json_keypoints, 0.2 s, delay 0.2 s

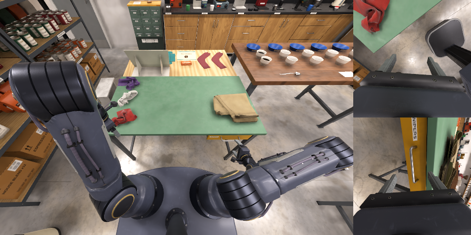R 359 -427 771, 82 2 -57, 57 0 82, 85. L 368 361 1002, 0 0 -100, -62 -78 0, 85. Base. Head 0 55. Camera 44 -1 1592, 57 0 -82, 0 -100 0
{"right": {"points": [260.1, -429.0, 839.1, 329.1, -426.9, 727.7, 388.8, -427.2, 814.3]}, "left": {"points": [367.3, 360.5, 1121.9, 334.7, 319.7, 1001.8, 400.4, 401.9, 1002.1]}, "base": [0.0, 0.0, 0.000], "head": [0.000, 0.960]}

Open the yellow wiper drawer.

{"right": {"points": [279.7, -427.9, 826.3, 359.9, -426.6, 731.2, 396.9, -426.3, 784.9]}, "left": {"points": [367.2, 360.5, 1122.0, 334.6, 319.7, 1001.9, 400.4, 401.9, 1002.2]}, "base": [0.1, -0.1, 0.000]}
